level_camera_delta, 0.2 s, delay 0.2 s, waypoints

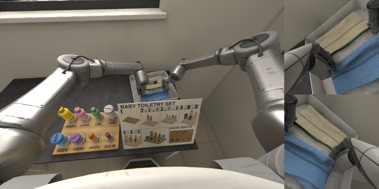R 187 651 545, 5 97 -22, -21 23 95, 3, tips 18 44 132, 25 63 135, 7 63 135, -11 59 131. L 3 652 506, 5 97 -23, 21 -23 -95, 5, tips 18 -44 132, 24 -64 134, 7 -65 135, -11 -60 131. Base. Head -4 52. Camera 690, 0 79 61, 100 0 0

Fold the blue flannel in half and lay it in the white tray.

R499502502500500500497t501513495i498492497m500496498r500500500 L500502503500500500495t501488496i499508497m500505498r500500500 B500500500 E502499
